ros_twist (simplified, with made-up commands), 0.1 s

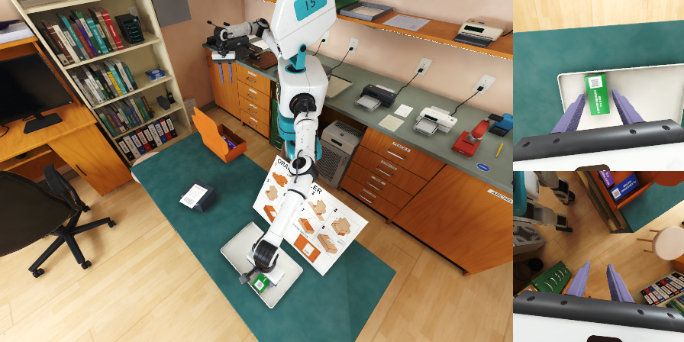R 439 -270 261, 0 0 -100, 100 0 0, 40. L 241 805 28, 0 0 -100, 74 -68 0, 65. Base. Camera 259 1022 920, 1 -64 -77, -100 1 -2

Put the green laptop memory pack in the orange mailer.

right_twist: {linear: {x: 0.000, y: 0.000, z: 0.000}, angular: {x: 0.00, y: 0.00, z: 0.00}}
right_gripper: {position: 0.040}
left_twist: {linear: {x: 0.001, y: -0.002, z: -0.012}, angular: {x: 0.00, y: 0.00, z: 0.00}}
left_gripper: {position: 0.065}
cmd_vel: {linear: {x: 0.000, y: 0.000}, angular: {z: 0.00}}
